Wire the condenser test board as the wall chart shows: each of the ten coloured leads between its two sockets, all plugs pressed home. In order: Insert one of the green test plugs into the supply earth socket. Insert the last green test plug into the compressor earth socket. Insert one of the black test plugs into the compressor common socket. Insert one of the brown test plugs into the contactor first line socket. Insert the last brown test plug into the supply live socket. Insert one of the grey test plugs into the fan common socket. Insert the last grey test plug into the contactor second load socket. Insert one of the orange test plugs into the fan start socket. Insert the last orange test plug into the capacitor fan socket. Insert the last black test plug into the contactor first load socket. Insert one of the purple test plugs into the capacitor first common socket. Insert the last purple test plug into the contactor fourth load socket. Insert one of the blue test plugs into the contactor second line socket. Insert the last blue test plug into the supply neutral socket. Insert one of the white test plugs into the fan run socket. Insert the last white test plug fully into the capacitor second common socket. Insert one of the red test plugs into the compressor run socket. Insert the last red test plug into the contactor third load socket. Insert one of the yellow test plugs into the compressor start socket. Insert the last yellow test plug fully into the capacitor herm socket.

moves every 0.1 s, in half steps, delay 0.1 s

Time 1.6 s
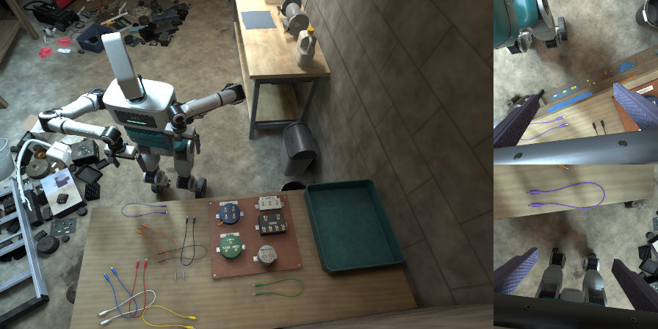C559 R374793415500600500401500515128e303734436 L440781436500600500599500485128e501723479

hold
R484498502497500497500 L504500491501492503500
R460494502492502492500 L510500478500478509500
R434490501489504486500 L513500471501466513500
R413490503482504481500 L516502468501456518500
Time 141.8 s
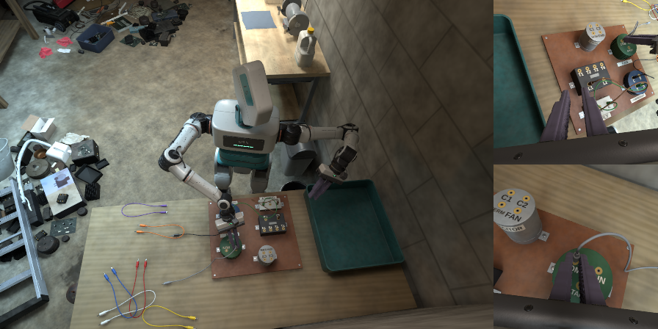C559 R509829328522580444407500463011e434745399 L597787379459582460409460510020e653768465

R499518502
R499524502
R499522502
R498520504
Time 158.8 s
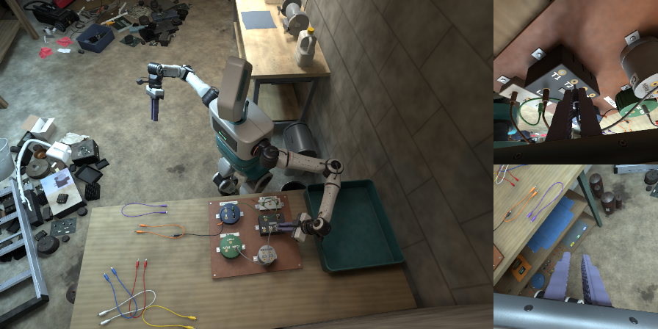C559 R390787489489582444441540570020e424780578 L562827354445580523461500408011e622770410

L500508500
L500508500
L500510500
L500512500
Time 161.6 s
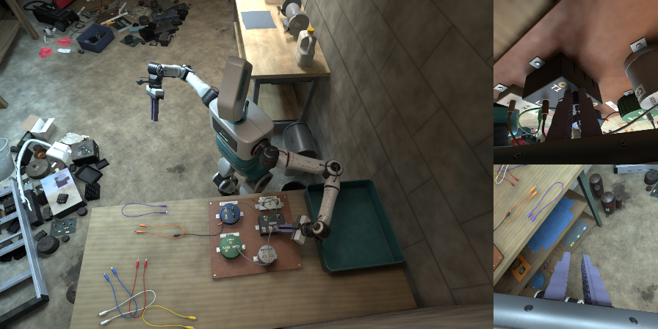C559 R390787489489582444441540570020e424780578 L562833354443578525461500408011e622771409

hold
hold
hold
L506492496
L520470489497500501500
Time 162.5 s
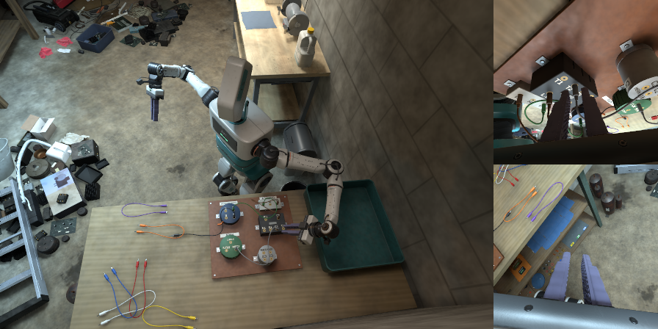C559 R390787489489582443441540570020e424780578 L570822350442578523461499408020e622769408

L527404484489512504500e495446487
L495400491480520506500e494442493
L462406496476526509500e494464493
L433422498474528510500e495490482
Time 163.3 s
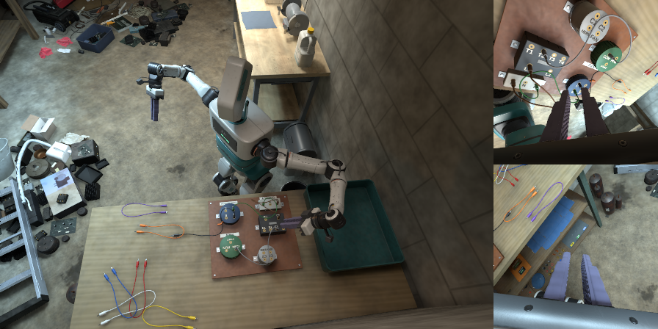C559 R390787489489582444441540570020e424780578 L558788346441579518437470428020e620759401

L389494499473528512500
L388498500473528512500
L388500500473528512500
L388500500473528512500
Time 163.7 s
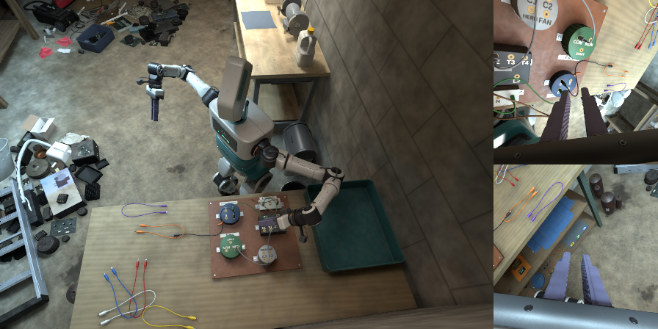C559 R390787489489582444441540570020e424780578 L530786346439578514426450455020e615762389

L388500500473526512500e466512439
L389500499473526512500e460512436
L389500499471528511500e451510432
L388500500471528511500
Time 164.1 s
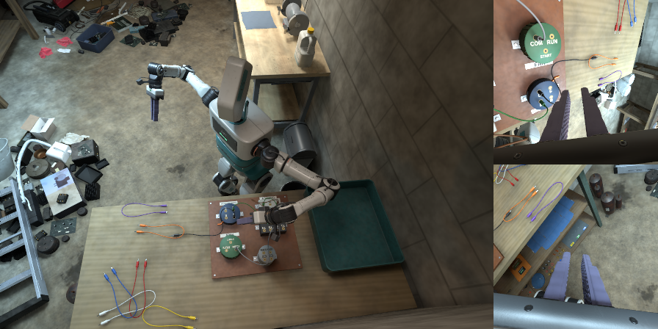C559 R390787489489582444441540570020e424780578 L509786346436576512424439479020e609764378

L388500500473526512500
L389500499473526512500
L389500499471528511500
L389500499471528511500
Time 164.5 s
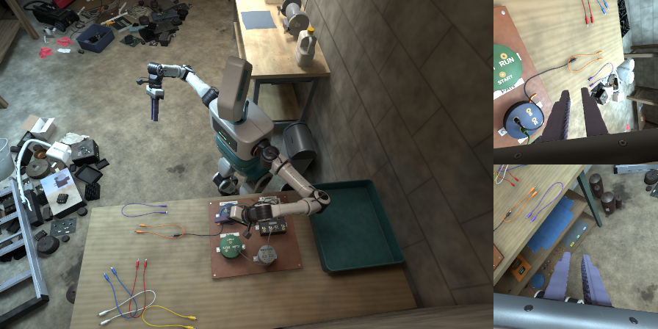C559 R390787489489582444441540570020e424780578 L484786346433573511428432509020e595766362

L389500499474526510500
L389500499474526510500
L389502499471526511500e412506463
L389502499471526511500
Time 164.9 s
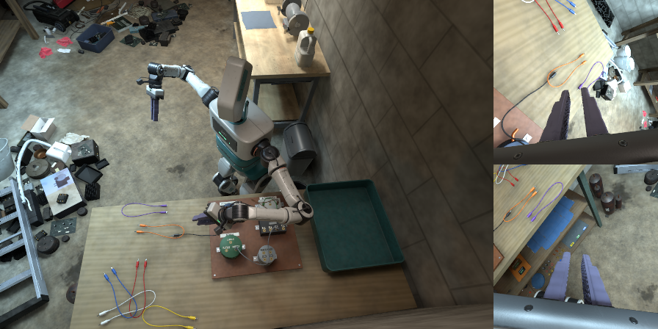C559 R390787489489582444441540570020e424780578 L460786346430570511438432538020e575769350

L389500499471526511500
L389502499473526512500
L390504497473526512500
L390506497471526511500
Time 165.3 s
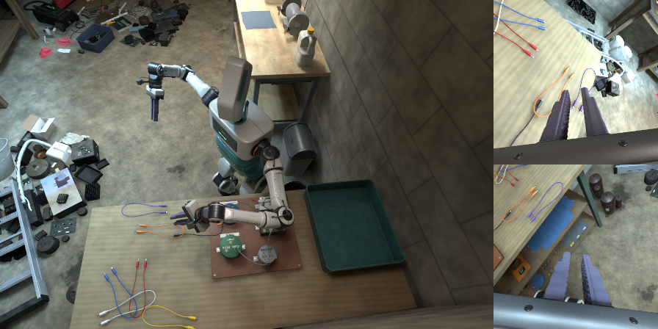C559 R390787489489582444441540570020e424780578 L435786346427567512454438564020e553770345

L389510499471526511500
L392518498472526509500
L398532498472526509500
L408554496471526511500
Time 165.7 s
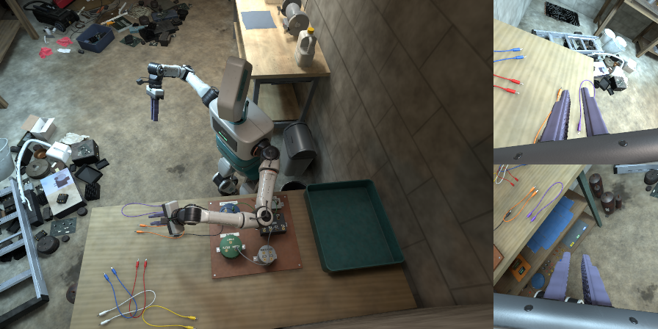C559 R390787489489582444441540570020e424780578 L408788346424564515477453585020e526772347

L425576495471526511500
L450594495471526511500
L469604495471526511500
L484610497472526509500
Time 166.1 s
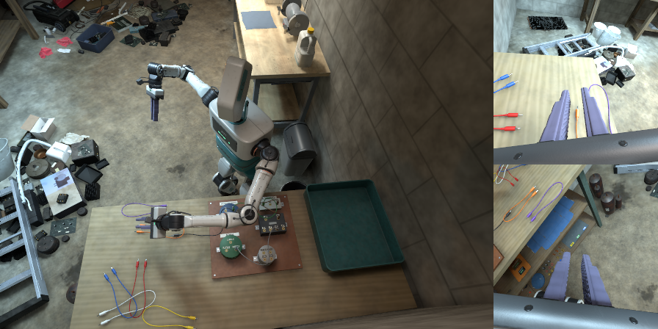C559 R390787489489582444441540570020e424780578 L394803346423561517497469595020e518778351

L493610497474526510500
L497610497474526510500
L499602497474524508500
L500586500480518506500
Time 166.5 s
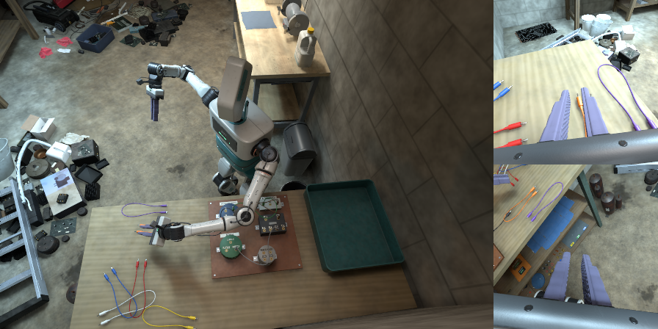C559 R390787489489582444441540570020e424780578 L392830346422559521521492597020e515793356

L500560500487512505500
L500528500
hold
hold
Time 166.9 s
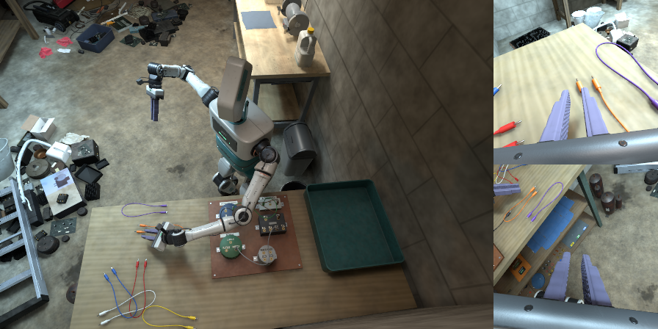C559 R390787489489582444441540570020e424780578 L392840346422558523529501596020e514797358

hold
L486506507500494500500
L471512516501486498500
L460522521501476498500
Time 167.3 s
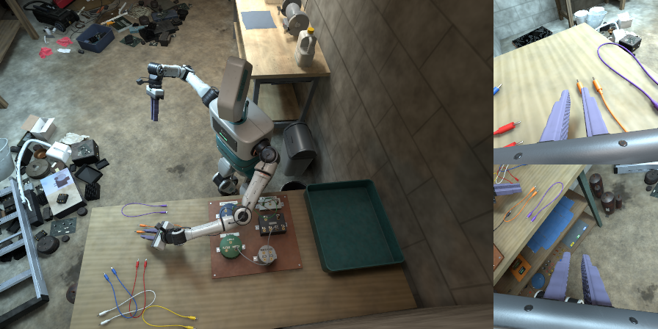C559 R390787488489582444441540570020e424780578 L389841347422559520525501597020e514797358

L456528520500470500500
L465532519500476500500
L479528513500486500500
L491522505500492500500
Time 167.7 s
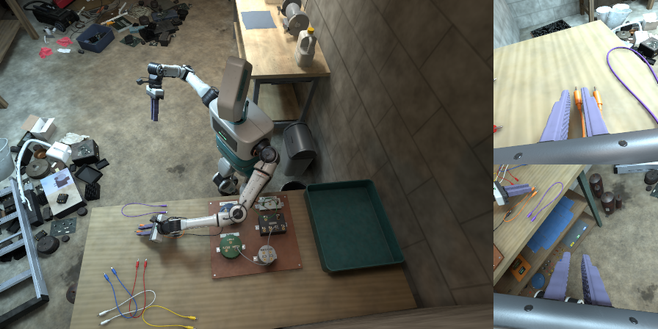C559 R390787489489582444441540570020e424780578 L381847351420559506507500600020e509798361

L497516501
hold
L500502500
hold
hold
L500502500500500500480
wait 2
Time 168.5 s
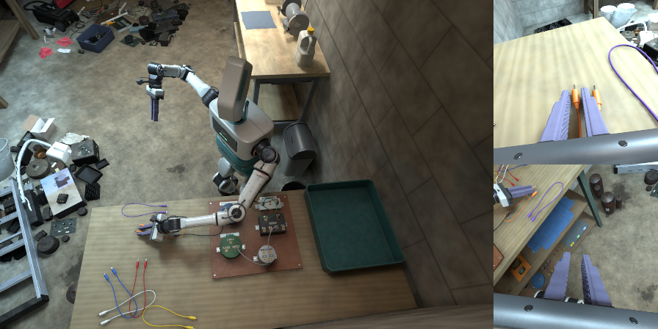C559 R390787489489582444441540570020e424780578 L380850351419559504505500600020e508799362

hold
hold
hold
L501486498503498499500
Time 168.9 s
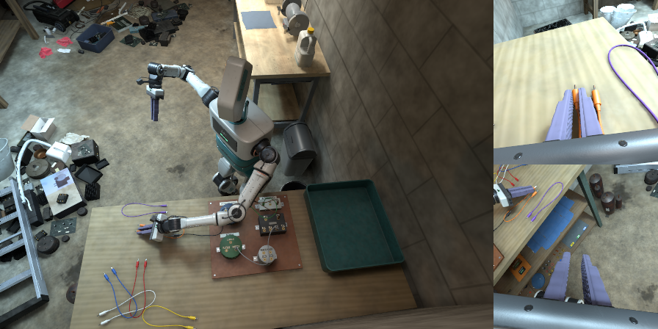C559 R390787489489582443441540570020e424780578 L381850352419559504505500600011e508799362

L501460498504498500500
L498428499513492499500
L500408500529482500500
L499396502538474499500
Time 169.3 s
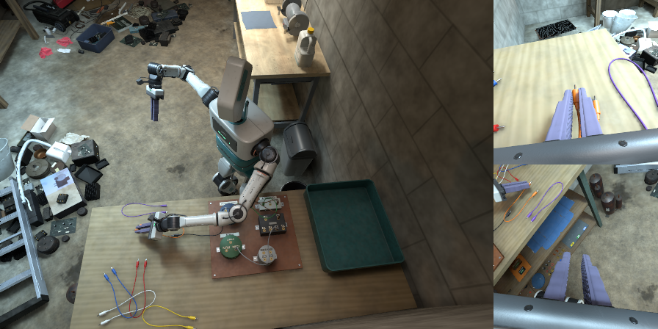C559 R390787489489582443441540570020e424780578 L381836351419559505497488599011e510794359

L500394500540472498500
L500394500542472499500
L503394497541472501500
L510396491539472500500e507452485
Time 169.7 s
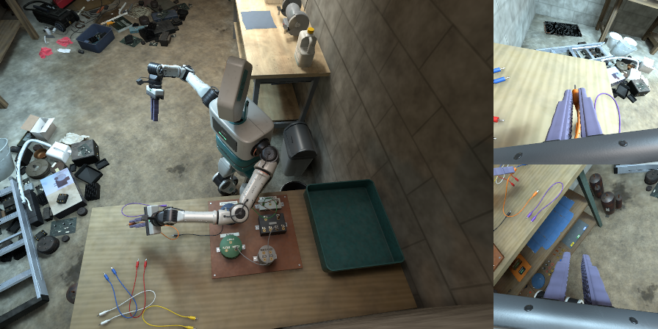C559 R390787489489582443441540570020e424780578 L381812351418558505476458588011e510784355

L518398484538470499500
L532408473538472499500
L547424458538472499500
L562444444538472499500
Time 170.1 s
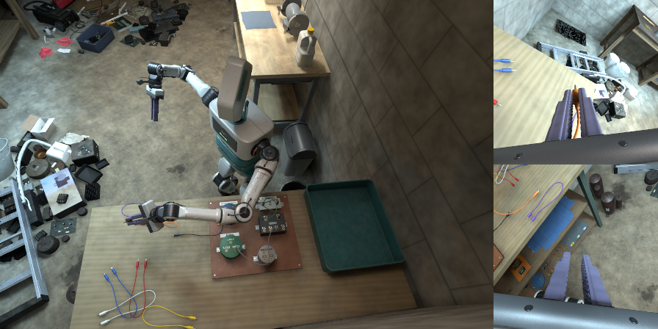C559 R390787489489582443441540570020e424780578 L388792345418557503458436565011e515776351

L571466435535472500500
L575480430535472500500
L576490429535474500500
L575496426533474499500
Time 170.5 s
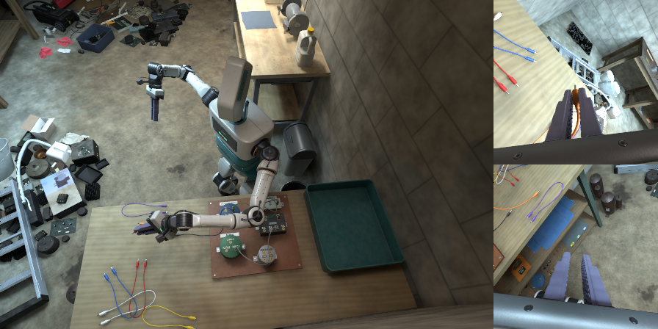C559 R390787489489582443441540570020e424780578 L403786332417556501449423538011e525775348

L573500425531472499500
L575500424531472499500
L575500424530474500500
L575500424530474500500
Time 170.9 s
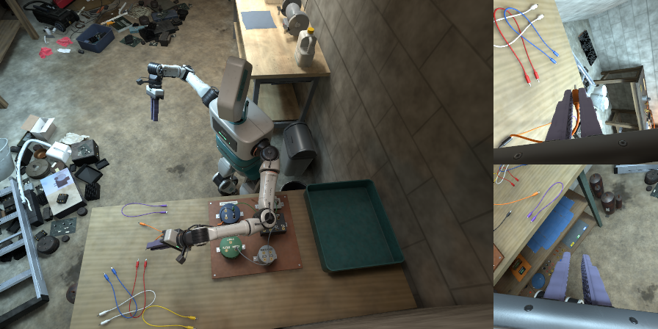C559 R390787489489582443441541570020e424780578 L419786315417556497444418507011e538776346

L575500426531474499500
L576500427529476498500
L578498428529476500500
L579498430529474500500
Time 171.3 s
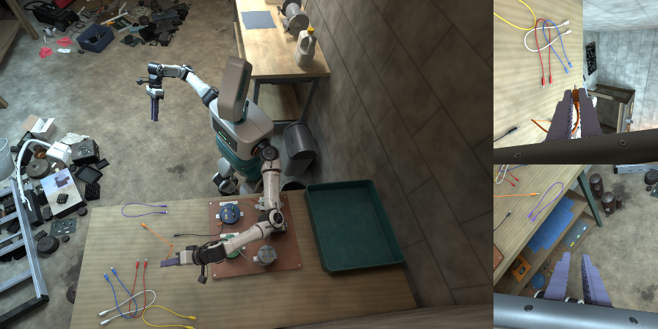C559 R390787489489582443441540570020e424780578 L439786296418557494446420473011e548774345

L583500436527474499500
L589500443527476499500
L594500452527476499500
L599500470526476496500
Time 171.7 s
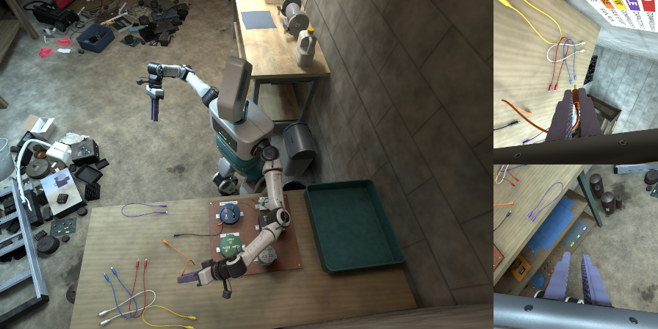C559 R390787489489582443441540570020e424780578 L456786285420559492452428450011e553773345

L602500493526478496500
L598500520527478499500
L589500546527478499500
L577500567526478496500
